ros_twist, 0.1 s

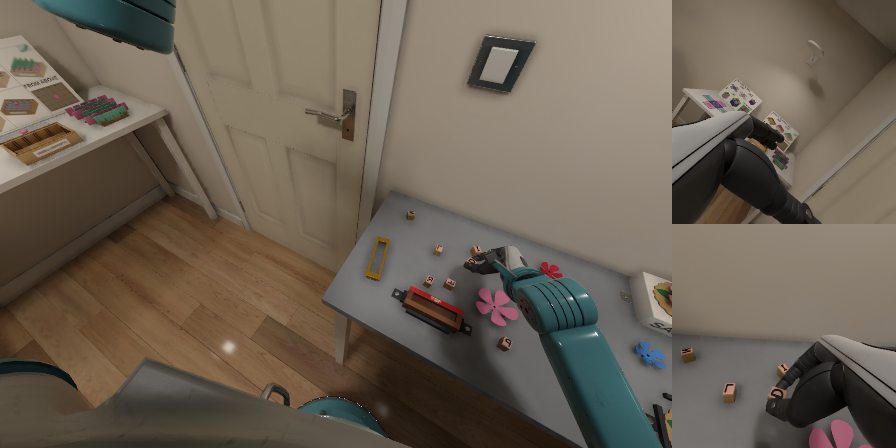R 509 -208 66, 34 45 -83, 80 -60 0, 3, tips 15 35 124, 16 61 125, 6 44 66. L 450 368 542, 93 35 -10, 35 -94 0, 96, tips 15 12 123, 21 -106 124, 4 -106 125. Base. Camera 141 20 561, 62 17 -77, 26 -96 0

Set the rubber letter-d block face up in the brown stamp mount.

right_twist: {linear: {x: -0.050, y: 0.051, z: 0.018}, angular: {x: 0.02, y: 0.01, z: 1.15}}
right_gripper: {position: 0.000}
right_thumb: {thumb_x: 0.000, thumb_y: 0.000, thumb_z: 0.000}
right_index: {index_x: 0.000, index_y: 0.000, index_z: 0.000}
right_middle: {middle_x: 0.000, middle_y: 0.000, middle_z: -0.012}
left_twist: {linear: {x: 0.000, y: 0.000, z: 0.000}, angular: {x: 0.00, y: 0.00, z: 0.00}}
left_gripper: {position: 0.096}
left_thumb: {thumb_x: 0.000, thumb_y: 0.000, thumb_z: 0.000}
left_index: {index_x: 0.000, index_y: 0.000, index_z: 0.000}
left_middle: {middle_x: 0.000, middle_y: 0.000, middle_z: 0.000}
cmd_vel: {linear: {x: 0.000, y: 0.000}, angular: {z: 0.00}}
